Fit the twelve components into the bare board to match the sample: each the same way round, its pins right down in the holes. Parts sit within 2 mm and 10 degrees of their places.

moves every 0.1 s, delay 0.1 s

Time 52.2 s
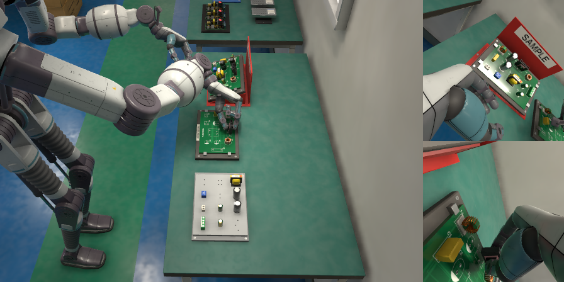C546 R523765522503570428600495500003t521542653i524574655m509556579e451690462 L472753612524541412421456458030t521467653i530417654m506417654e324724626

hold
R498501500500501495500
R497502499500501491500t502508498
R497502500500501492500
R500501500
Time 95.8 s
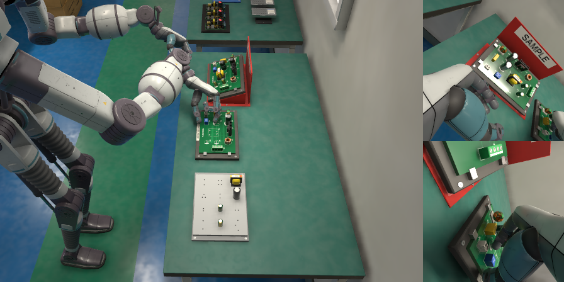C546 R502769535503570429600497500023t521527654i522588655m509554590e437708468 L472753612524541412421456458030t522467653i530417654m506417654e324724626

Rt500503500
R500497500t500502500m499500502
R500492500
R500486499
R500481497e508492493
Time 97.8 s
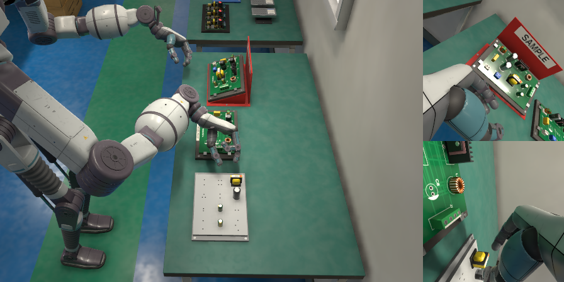C546 R521758468518560422598496520020t521530653i522586655m508554593e436692406 L472753612524541412421456458030t521467653i530417654m506417654e324724626

R513503451497496499500e488487466
R511508457498497499500e488491473
R509513467499497500500
R506514480499498500500
R502514491
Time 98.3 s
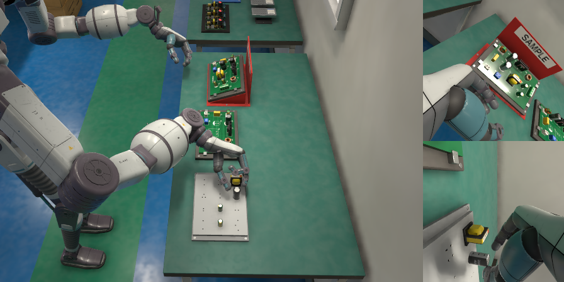C546 R526762448523557421597496525020t521530653i522586655m508554593e431688394 L472753612524541412421456458030t522467653i530417654m506417654e324724626

R501510498
hold
R500502500
R499501500
hold
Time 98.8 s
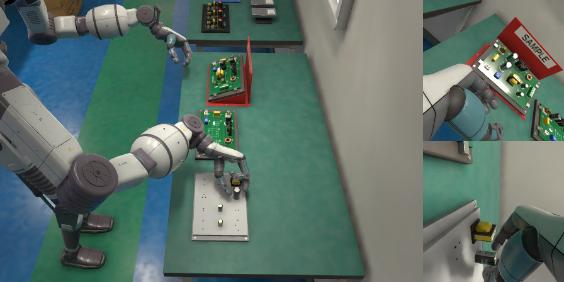C546 R527765447523557421597496526020t521530653i522586655m508554593e431689395 L472753612524541412421456458030t522467653i530417654m506417654e324724626

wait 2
Rt500503500i500496500
Rt500505500i501494500
Ri501494500
Rt500505500i501494500
Rt500504500i500494500
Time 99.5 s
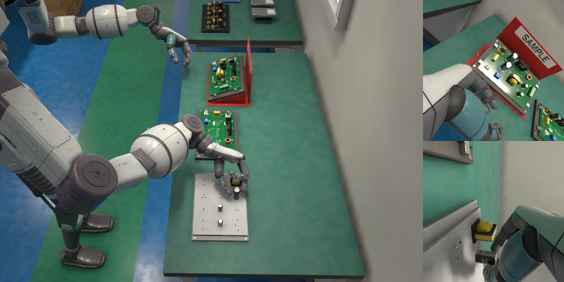C546 R527765447523557421597496526012t522534653i523581655m508554593e431689395 L472753612524541412421456458030t522467653i530417654m506417654e324724626

Rt500504500i500494500
Rt500501499i500498499
Rt500505498i501495498m500500498
Rt501508497i502492497m501499496
Ri501493498
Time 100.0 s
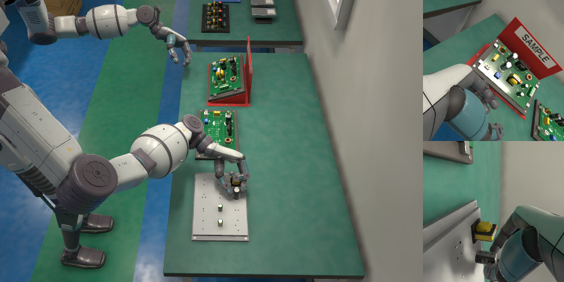C546 R527765447523557421597496526009t521536653i524577655m508554592e431689395 L472753612524541412421456458030t522467653i530417654m506417654e324724626

R500498500i501493498m500500496
R500493500m500500496
R500485500m500500496
R500478501500499500500m500500496e503489493
R499475504500498500500e503487492
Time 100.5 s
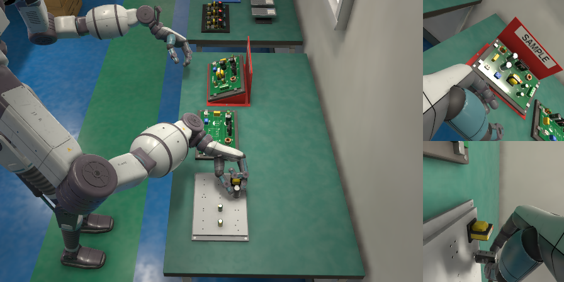C546 R527761447523557421597496526008t522537652i524577655m509553586e431687393 L472753612524541412421456458030t522467653i530417654m506417654e324724626

R498475509500495500500m500500496e502488491
R495481516500491500500e500491492
R493488524500488500500t501507499m500500496e500493494
R492493530500485500500e500494496
R491498532500483500500e499496496
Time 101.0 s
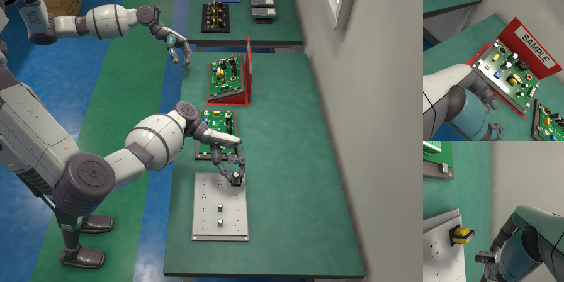C546 R525751456535557426591496540008t522536653i524577655m509554581e431682389 L472753612524541412421456458030t522467653i530417654m506417654e324724626

R490501533500481500500m500502499e499497495
R491501534500481500500e500496496
R491500534500481500500e500495497
R492499534501481500500e500494497
R491501533501481501500e501495497
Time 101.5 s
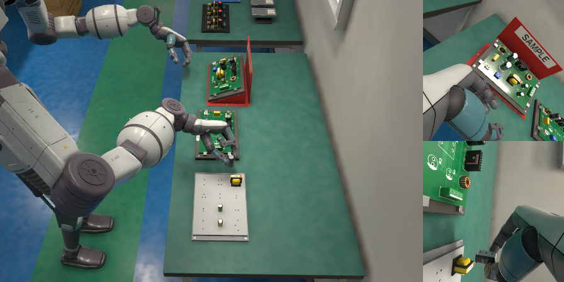C546 R521750474558556441573496568009t522536653i524577655m509556579e432680388 L472753612524541412421456458030t522467653i530417654m506417654e324724626

R491501534501481501500e502495498
R492500534501481500500e503494499
R493500533501481500500e504493500
R492501533500480500500e505494500
R492500533500480500500e505493501
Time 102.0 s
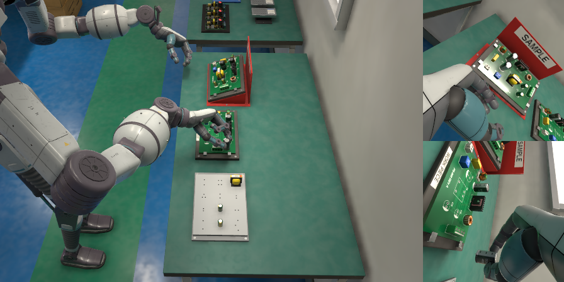C546 R517751493574557464546496589009t522536653i524577655m509556579e434677388 L472753612524541412421456458030t522467653i530417654m506417654e324724626

R492500533501481501500e506493503
R493499533501481501500e508491504
R493502533501481501500e509492506
R494501533500481500500e510492507
R495500533500481500500e511491509
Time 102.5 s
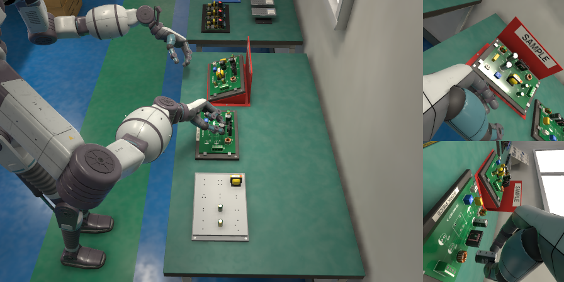C546 R513751511582557490514496599009t522536653i524577655m509556579e438673391 L472753612524541412421456458030t522467653i530417654m506417654e324724626

R494502533501480501500e513491511
R494505531501481501500
R495510528500483501500
R496516524500486501500
R498518517500490500500
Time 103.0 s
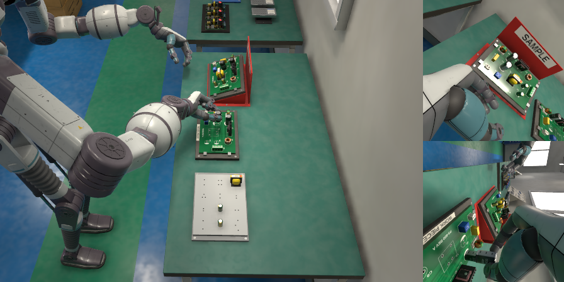C546 R510754529580557517482497598009t522536653i524577655m509556579e443672398 L472753612524541412421456458030t522467653i530417654m506417654e324724626

R498517510501494500500
R499514504
R500509501500499500500
R500505500
R500502500
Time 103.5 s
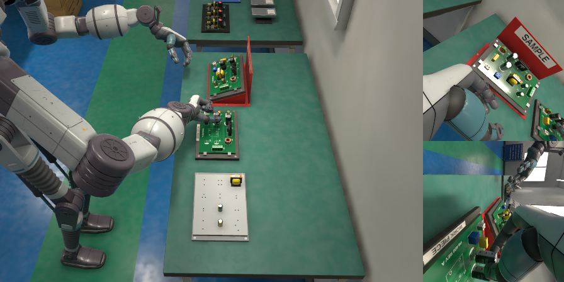C546 R510761533579557523474496597009t522536653i524577655m509556579e442678400 L472753612524541412421456458030t522467653i530417654m506417654e324724626

hold
hold
hold
R500501500501502500500
R500501501501504500500
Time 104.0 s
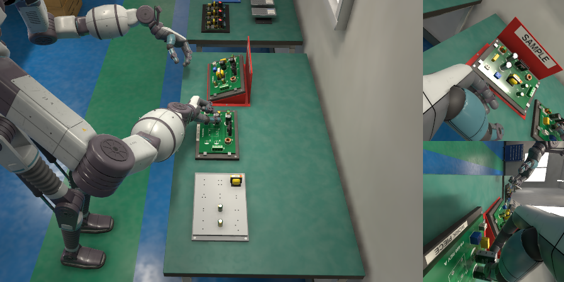C546 R510762533579557523475496597009t522536653i524577655m509556579e441679400 L472753612524541412421456458030t522467653i530417654m506417654e324724626

R499502501
R500501501500502500500
R500502500
R500503500
R501503500
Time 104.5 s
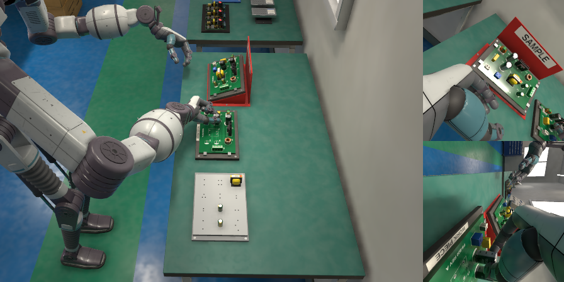C546 R510763533580557520479495598009t522536653i524577655m509556579e441681401 L472753612524541412421456458030t522467653i530417654m506417654e324724626

R500503500
R500502500
hold
hold
Rt501506499i501495499
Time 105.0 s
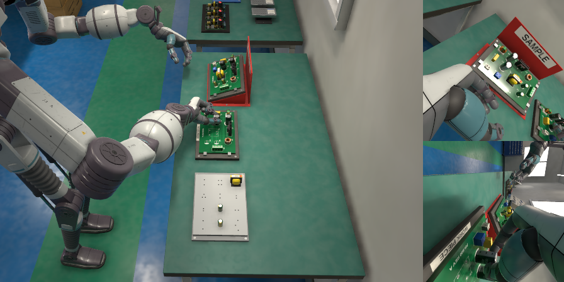C546 R510764533580557520479495598009t522536653i524577655m509556579e440681401 L472753612524541412421456458030t522467653i530417654m506417654e324724626

Rt500502500i500498500
Rt500499500i500501500
hold
Rt500499500i500501500
Rt500499500i500501500
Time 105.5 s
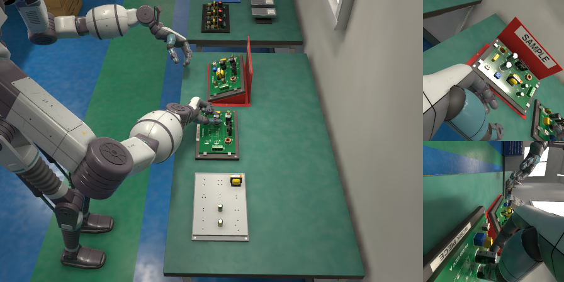C546 R510764533580557520479495598012t521534653i524579655m509556579e440681401 L472753612524541412421456458030t522467653i530417654m506417654e324724626

Rt500497500i499503500
Rt500495500i499506500m500499503
Ri499506500m500499508
Rt500498500
Rm500501506
Rm500502504
Rm500500503
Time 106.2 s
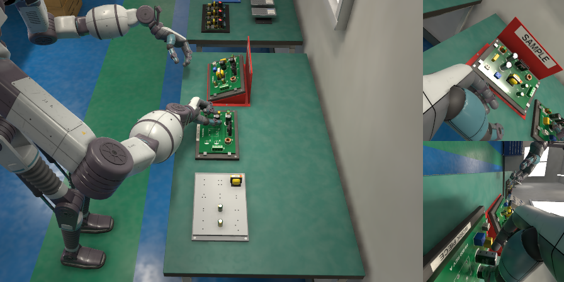C546 R510764533580557520479495598020t521530653i523585655m509555587e440681401 L472753612524541412421456458030t522467653i530417654m506417654e324724626

R500496500m500500503
R500490499
R500484498500501500500m500500502
R500482494500502500500
R500485485500504501500m500499502
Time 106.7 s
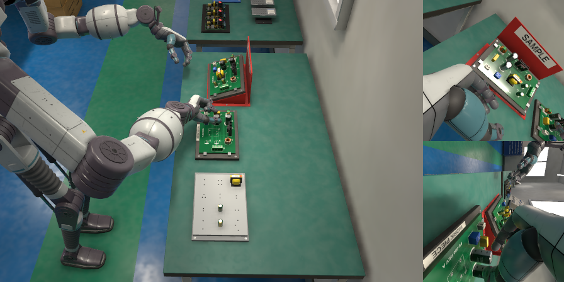C546 R510759532580557519480495598020t521530653i523585655m509555591e442677399 L472753612524541412421456458030t522467653i530417654m506417654e324724626

R500490475500506502500e495487482
R501495464500509502500e489491477
R501498455500512502500e483495473
R501499450500513502500e479497470
R501499449500513502500e477496471
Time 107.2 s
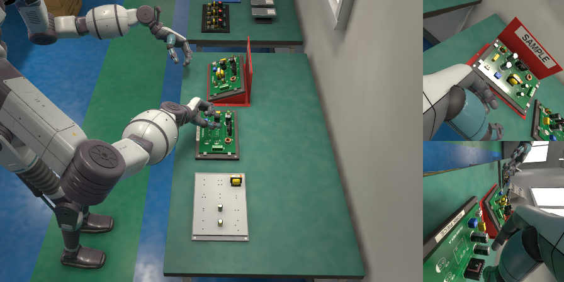C546 R510755514580560507495495600019t521530653i523585655m509554593e435673386 L472753612524541412421456458030t522467653i530417654m506417654e324724626

R501500450500513502500e477496473
R501499450500514502500e477496474
R501500449500514502500e477496475
R502500449500514502500e477495476
R502500448500513502500e478494478
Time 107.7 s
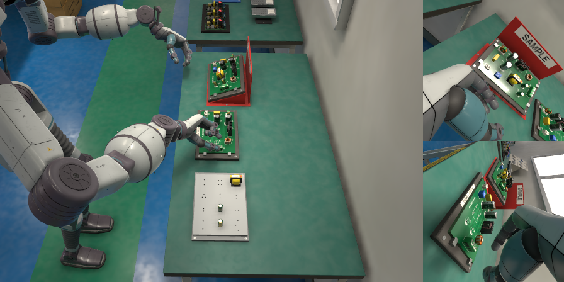C546 R511755487577563488519495598019t521530653i523585655m509554593e423670372 L472753612524541412421456458030t522467653i530417654m506417654e324724626

R502500449500513502500e478493479
R502499449501514502500e478493480
R503498449501514502500e479492482
R501501448500514502500e479492483
R502500448500513501500e480492484
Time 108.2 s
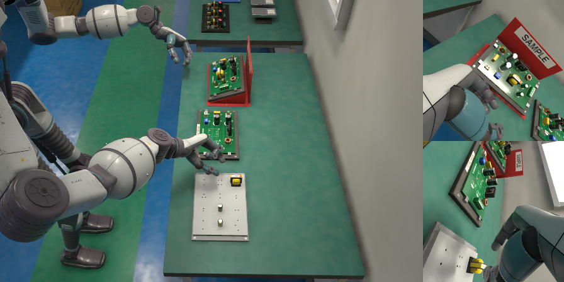C546 R511755458569566471543495590019t521530653i523585655m509554593e411666362 L472753612524541412421456458030t521467653i530417654m506417654e324724626

R502500449501513502500e481491485
R502501449501514502500e482492486
R503501449501514502500e483492488
R502507452501513502500e485495490
R502512460501510501500e489500494
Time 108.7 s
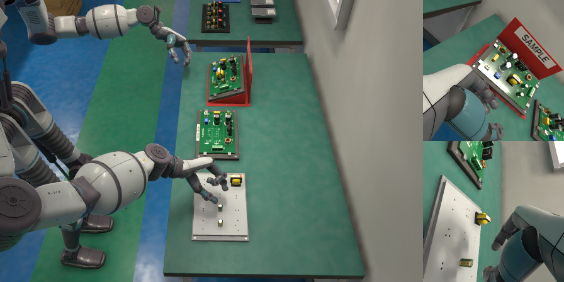C546 R512756431558569457563495577019t521530653i523585655m509554593e402662355 L472753612524541412421456458030t522467653i530417654m506417654e324724626

R501519470500508501500e493505498
R501521482500505500500e498509502
R501519492
R500517498500501500500
R500512499
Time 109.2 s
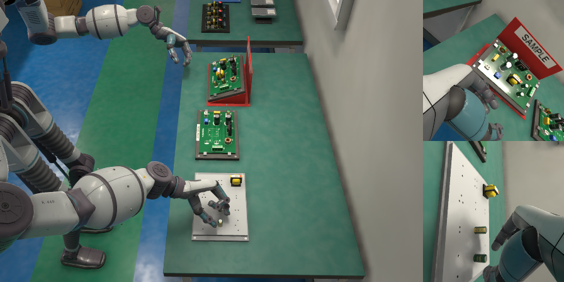C546 R512765419553570452571495570019t521530653i523585655m509554593e400666355 L472753612524541412421456458030t522467653i530417654m506417654e324724626

R500507500
R499504500
R500501500
hold
hold
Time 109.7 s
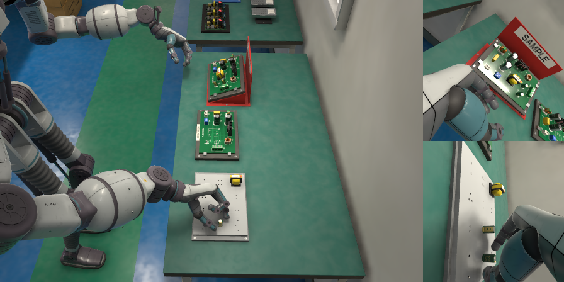C546 R512768419553570452571494570019t521530653i523585655m509554593e400667356 L472753612524541412421456458030t522467653i530417654m506417654e324724626

hold
Rt500503500i500496500
Rt500505500i500495500
Ri500495500
Rt500504500i501494500
Rt500504500i501495500
Rt500504500i501494500
